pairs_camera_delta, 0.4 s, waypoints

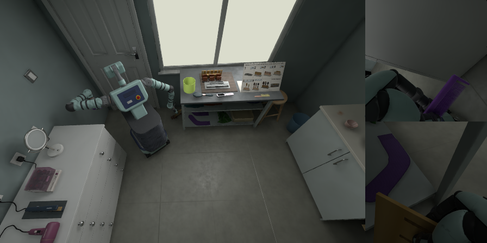R -77 -140 2247, 22 4 98, 50 85 -15, 0, tips 13 34 104, 17 46 105, 4 46 105. L -1006 -158 1808, 19 38 90, -26 -87 42, 0, tips 13 -31 104, 18 -41 105, 3 -42 105. Base. Camera 1996, -4 -57 -82

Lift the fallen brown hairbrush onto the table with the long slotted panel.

R: position x=+3 y=+7 z=-1 rotation rx=+0.7 ry=+1.4 rz=+0.1 thumb thumb_x=+1 thumb_y=+18 thumb_z=-7 index index_x=+0 index_y=-12 index_z=-5 middle middle_x=+0 middle_y=-7 middle_z=-4 | L: position x=+0 y=+0 z=+0 rotation rx=-0.1 ry=+0.1 rz=+0.0 thumb thumb_x=+2 thumb_y=-13 thumb_z=-4 index index_x=-1 index_y=+5 index_z=-2 middle middle_x=+1 middle_y=+4 middle_z=-2 | base forward=+0 left=+0 turn_left=+0.0
